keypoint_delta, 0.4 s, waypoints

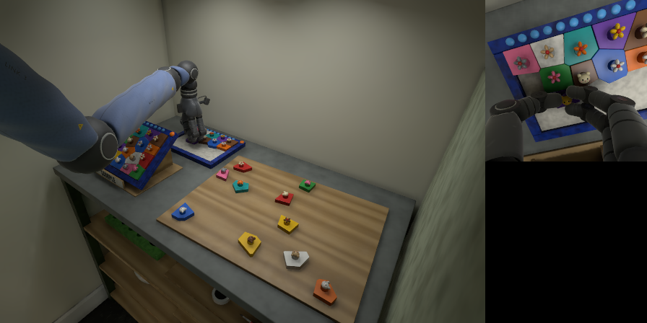R -190 535 1005, 0 100 0, 58 0 -81, 4, tips 0 -17 159, 15 9 160, -15 9 160. Base. Camera 563, 1 54 84, 100 -2 0

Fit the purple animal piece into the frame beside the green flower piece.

R500500500497500504503500495t500496500i500503500m500503500 B500500500
